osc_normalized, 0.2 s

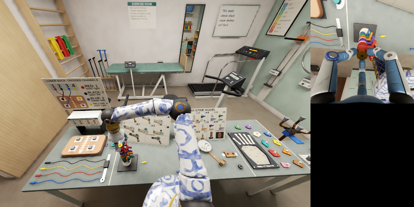R 407 304 256, 1 1 -100, -51 -86 -1, 28, tips 0 -22 146, 18 11 145, -20 11 145. Base. Camera 26 138 853, 78 -12 -61, -15 -99 0

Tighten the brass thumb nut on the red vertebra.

[0.001, 0.001, 0.001, 0.007, 0.003, 0.230, 0.65, 0.000, -0.014, 0.013, 0.044, 0.020, 0.018, -0.031, 0.016, 0.018, 0.000, 0.000, 0.000]
